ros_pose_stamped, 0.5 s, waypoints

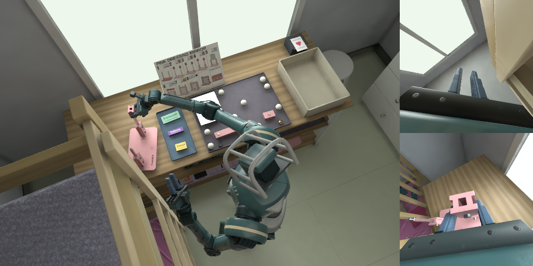R 745 -286 332, 68 18 -71, 25 -97 0, 43. L 396 89 567, 44 -57 69, 24 82 53, 20. Base. Camera 126 387 1800, 15 -39 -91, -97 -23 -6
right_pose: {position: {x: 0.7453, y: -0.2859, z: 0.3325}, orientation: {x: -0.917, y: -0.117, z: -0.378, w: 0.048}}
right_gripper: {position: 0.0434}
left_pose: {position: {x: 0.3956, y: 0.0895, z: 0.5668}, orientation: {x: 0.300, y: 0.258, z: -0.046, w: 0.917}}
left_gripper: {position: 0.0204}
base: {forward: 0.0000, left: 0.0000, turn_left: 0.000}

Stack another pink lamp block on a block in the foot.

right_pose: {position: {x: 0.7564, y: -0.2919, z: 0.2588}, orientation: {x: -0.916, y: -0.115, z: -0.382, w: 0.043}}
right_gripper: {position: 0.0335}
left_pose: {position: {x: 0.3952, y: 0.0893, z: 0.5670}, orientation: {x: 0.300, y: 0.257, z: -0.046, w: 0.917}}
base: {forward: -0.0001, left: 0.0000, turn_left: 0.000}
